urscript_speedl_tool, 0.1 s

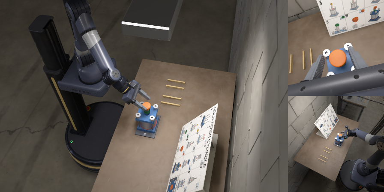R -50 1139 852, 69 70 -20, -28 0 -96, 58. Base. Camera 1345, -4 78 62, 100 5 0

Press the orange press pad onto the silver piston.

speedl(in_tool([0.074, 0.001, -0.170, 0.06, 0.00, -0.06]), a=5)
rq_move(121)
set_base([0.000, 0.000, 0.00])
